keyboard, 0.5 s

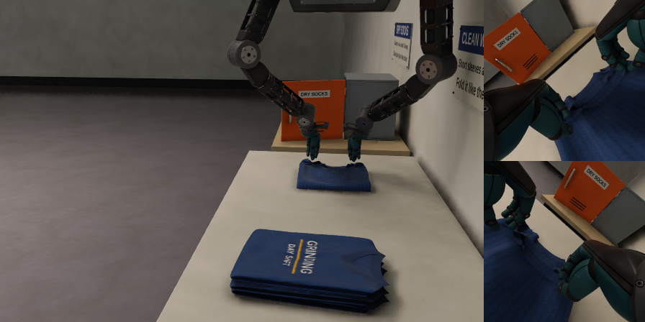R 457 550 1964, 1 100 3, -4 -3 100, 5, tips 16 37 122, 21 57 124, 4 59 124, -13 62 121. L 298 547 1992, 1 100 3, -35 4 -94, 14, tips 15 -32 125, 21 -61 126, 4 -61 126, -13 -62 122. Base. Camera 1419, 0 27 96, 100 0 0

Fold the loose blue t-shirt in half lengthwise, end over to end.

R> a5 f25 s14 k4 q5 z9 thumb -1 -12 5 index 0 8 3 middle 0 4 2 L> d2 f25 s15 k4 e6 j1
